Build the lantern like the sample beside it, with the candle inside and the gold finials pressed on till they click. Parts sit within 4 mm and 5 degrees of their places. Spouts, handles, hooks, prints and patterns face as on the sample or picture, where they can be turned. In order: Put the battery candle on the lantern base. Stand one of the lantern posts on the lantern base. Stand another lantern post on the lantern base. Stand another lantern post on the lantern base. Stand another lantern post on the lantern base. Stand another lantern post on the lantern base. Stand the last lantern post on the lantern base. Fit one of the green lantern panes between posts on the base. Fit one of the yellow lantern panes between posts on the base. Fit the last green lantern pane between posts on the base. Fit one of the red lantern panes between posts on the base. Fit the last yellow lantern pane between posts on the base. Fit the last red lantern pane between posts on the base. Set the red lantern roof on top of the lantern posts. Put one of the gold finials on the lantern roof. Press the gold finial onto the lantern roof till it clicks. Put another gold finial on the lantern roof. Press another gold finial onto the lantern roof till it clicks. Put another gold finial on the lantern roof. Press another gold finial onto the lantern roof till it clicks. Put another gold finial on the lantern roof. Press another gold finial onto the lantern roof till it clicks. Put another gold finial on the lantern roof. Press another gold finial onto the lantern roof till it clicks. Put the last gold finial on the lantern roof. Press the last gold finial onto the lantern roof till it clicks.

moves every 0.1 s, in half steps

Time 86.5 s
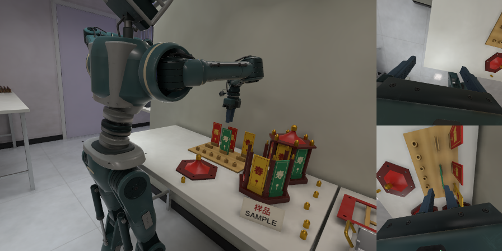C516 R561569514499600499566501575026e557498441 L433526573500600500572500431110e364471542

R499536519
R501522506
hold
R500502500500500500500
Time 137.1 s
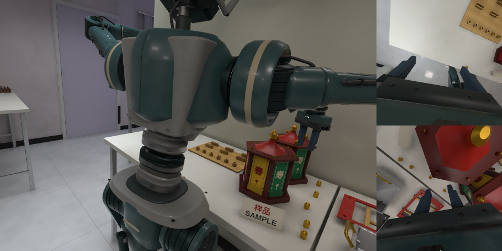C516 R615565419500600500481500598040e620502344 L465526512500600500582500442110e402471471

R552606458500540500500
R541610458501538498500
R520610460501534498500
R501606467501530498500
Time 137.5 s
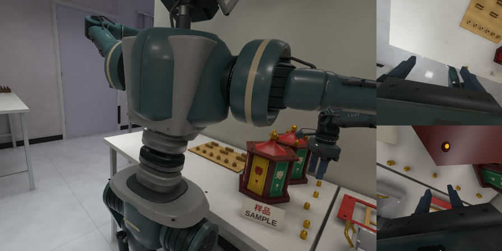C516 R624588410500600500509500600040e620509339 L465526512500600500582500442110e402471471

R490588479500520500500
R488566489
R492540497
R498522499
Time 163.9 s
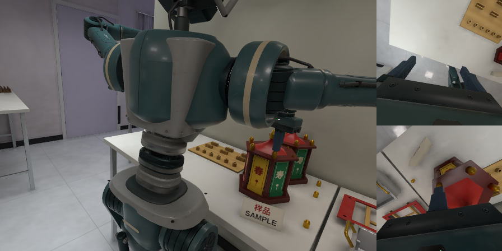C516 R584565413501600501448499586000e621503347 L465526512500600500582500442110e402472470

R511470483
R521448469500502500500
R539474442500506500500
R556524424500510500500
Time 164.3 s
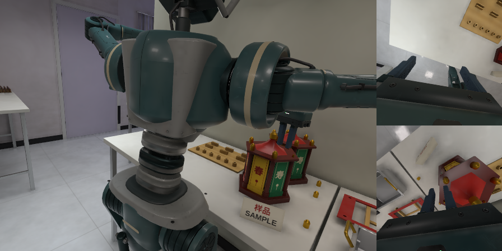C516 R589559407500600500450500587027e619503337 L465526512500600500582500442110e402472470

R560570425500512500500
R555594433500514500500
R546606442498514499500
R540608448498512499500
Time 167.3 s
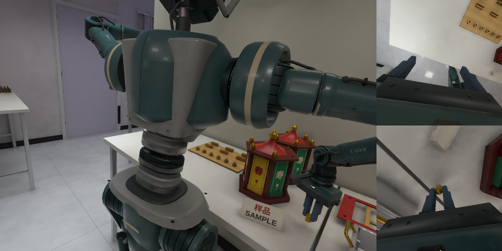C516 R608607384500600500467500594017e613512321 L465526512500600500582500442110e402472470

R502384540498502499500
R500376543499504502500
R496374545499504502500
R495374547500504500500
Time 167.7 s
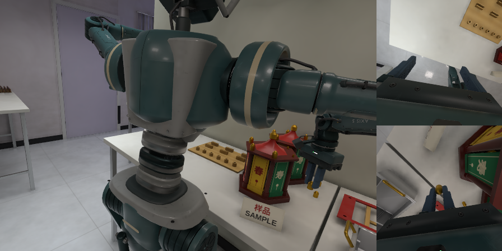C516 R608581393500600499469501595017e613509320 L465526512500600500582500442110e402472470

R492378555500504500500e521474543 Le502500501
R490386565
R488410586499504502500
R487442598
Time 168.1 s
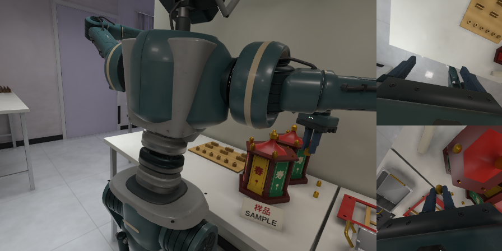C516 R606558407500600499471501596017e618503333 L465526512500600500582500442110e402472471

R490488583500502500500
R495524554
R498534525
R500524507
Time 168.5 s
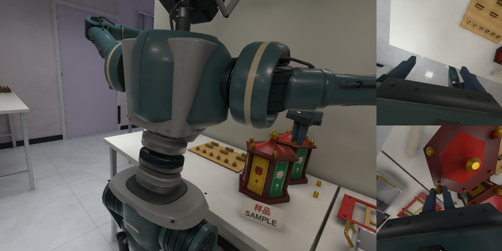C516 R604559419500600499472501596017e621501346 L465526512500600500582500442110e402472470

hold
hold
hold
hold
hold
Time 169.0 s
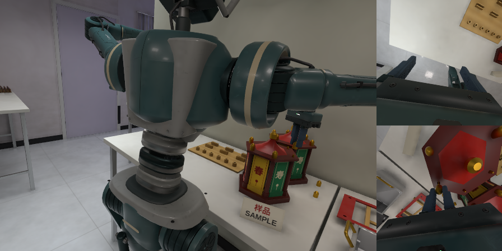C516 R604561419500600499472501596017e621502346 L465526512500600500582500442110e402472470

R503514499
R504528498
R504536498
R501532498
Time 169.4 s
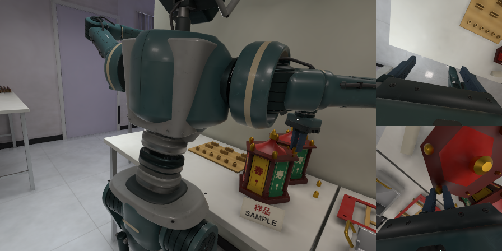C516 R605566419500600499472501596017e621504346 L465526512500600500582500442110e402472470

R500526500e499498504
R500518500e501500503
R500508500e500502500
hold
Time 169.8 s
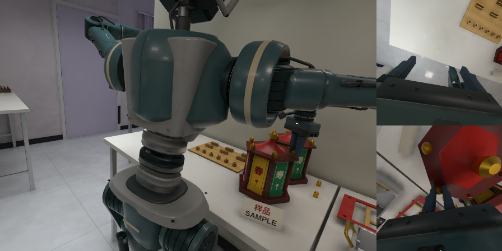C516 R605569419500600500472500596017e621504347 L465526512500600500582500442110e402471470

hold
hold
R500504500499500502510
R500502500499500502509
hold
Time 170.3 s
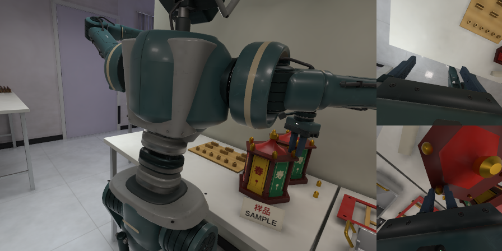C516 R605569419499600499472501596026e621504347 L465526512500600500582500442110e402472470

R500496500
R501486498501500498500
R501476498501500498490
R498472499
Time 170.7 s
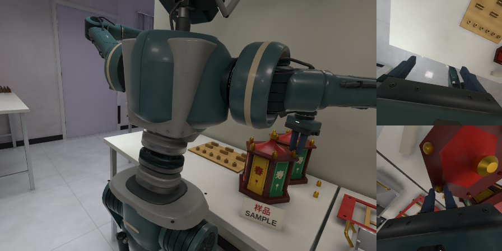C516 R605567419500600500472500596018e621503346 L465526512500600500582500442110e402472470

R498474499500500500482
R500482500
R502490501
R500500500
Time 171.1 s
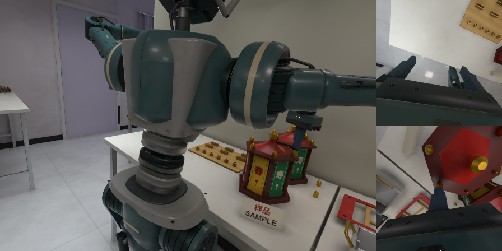C516 R605563419500600500472500596000e621502346 L465526512500600500582500442110e402472470

R500506500
R500514500
R500520500
R501524498
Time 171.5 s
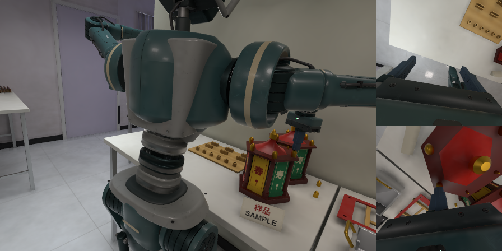C516 R605565419500600500472500596000e621503346 L465526512500600500582500442110e402472470

R499528497
R501534496
R502538494499500502500
R502540494
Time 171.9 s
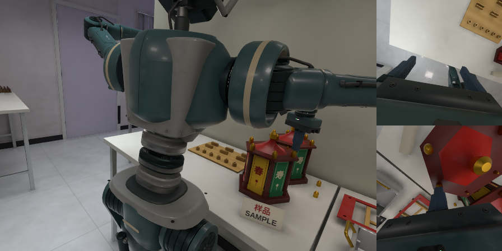C516 R605565419501600502472499596000e621503345 L465526512501600500582500442110e402472471

hold
hold
R502520494
R504498493496500502540
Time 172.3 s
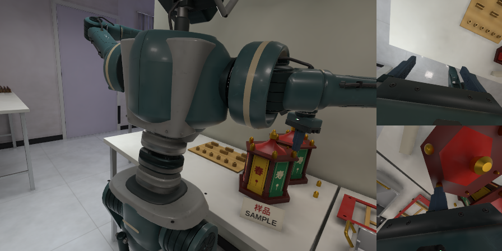C516 R605565419500600501472499596000e621503345 L465526512500600500582500442110e402472471

R521468495497502501500
R542446495
R574472494500506500500e497488486
R599524497500510500500
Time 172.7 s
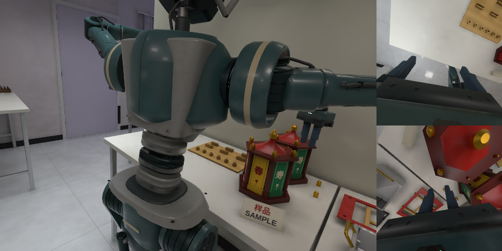C516 R616559418500600500475500597032e620502343 L465526512500600500582500442110e402472470

R599572500500514500500
R584598504500514500500
R571610512500512500500
R565612522501512498500
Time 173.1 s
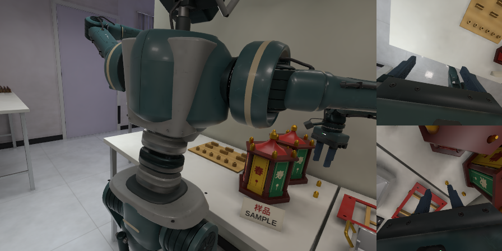C516 R634580420499600500484500599040e621507346 L465526512500600500582500442110e402471471

R560610533501512498500
R554604539501512498500e501536573
R537588535
R522568525
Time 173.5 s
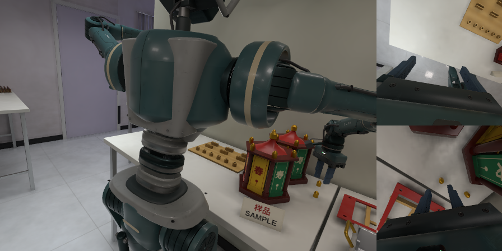C516 R643599427500600500491500600040e621514360 L465526512500600500582500442110e402472470

R507544512
R502524504501502498500
R499510502
hold
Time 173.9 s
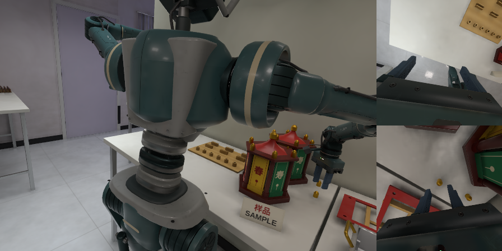C516 R644604427500600500492500600040e620518363 L465526512500600500582500442110e402471470

hold
R500500500
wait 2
R500516500499500502500
R502532501
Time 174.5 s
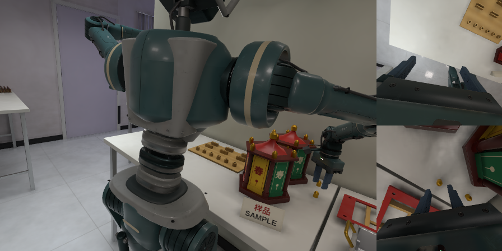C516 R644605427500600500492500600040e620518364 L465526512500600500582500442110e402471471

R501548503
R501552503499500502460
R498542499
R500526500
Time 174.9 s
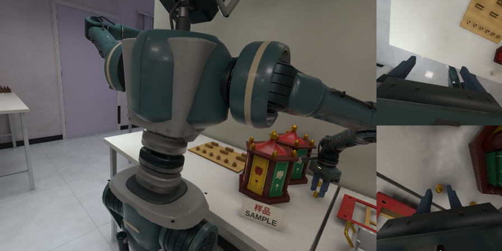C516 R644615428498600499492501600031e618523368 L465526512500600500582500442110e402471471

R500512500
hold
hold
hold
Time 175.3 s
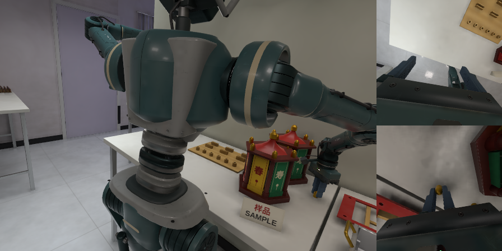C516 R644616428499600499492501600017e618524368 L465526512500600500582500442110e402471471

R498480499
R495456497500502500500
R487420491500510500500
R476394486500518500500
